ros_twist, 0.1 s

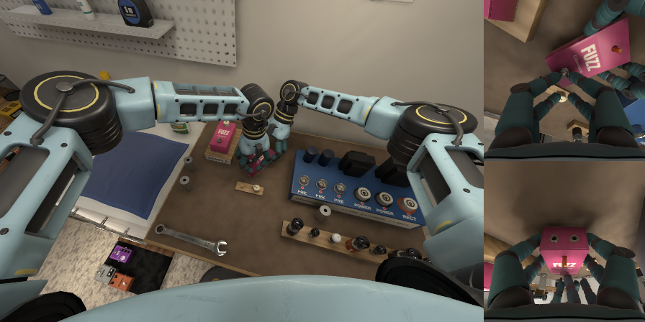R 504 -123 31, -29 35 -89, -77 -63 0, 54, tips 19 -35 131, 19 35 131, -19 35 131, -19 -36 131. L 438 -69 67, -8 -2 -100, 21 -98 0, 11, tips 19 14 131, 19 -13 131, -19 -14 131, -19 13 131. Base. Camera 126 -7 551, 56 -5 -83, -9 -100 0

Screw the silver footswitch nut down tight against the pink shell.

right_twist: {linear: {x: 0.000, y: 0.000, z: 0.000}, angular: {x: 0.00, y: 0.00, z: 0.00}}
right_gripper: {position: 0.039}
right_thumb: {thumb_x: 0.000, thumb_y: 0.000, thumb_z: 0.000}
right_index: {index_x: 0.000, index_y: 0.000, index_z: 0.000}
right_middle: {middle_x: 0.000, middle_y: 0.000, middle_z: 0.000}
right_ring: {ring_x: 0.000, ring_y: 0.000, ring_z: 0.000}
left_twist: {linear: {x: 0.027, y: -0.028, z: -0.001}, angular: {x: 0.01, y: 0.00, z: 2.17}}
left_gripper: {position: 0.010}
left_thumb: {thumb_x: 0.000, thumb_y: 0.000, thumb_z: 0.000}
left_index: {index_x: 0.000, index_y: 0.000, index_z: 0.000}
left_middle: {middle_x: 0.000, middle_y: 0.000, middle_z: 0.000}
left_ring: {ring_x: 0.000, ring_y: 0.000, ring_z: 0.000}
cmd_vel: {linear: {x: 0.000, y: 0.000}, angular: {z: 0.00}}
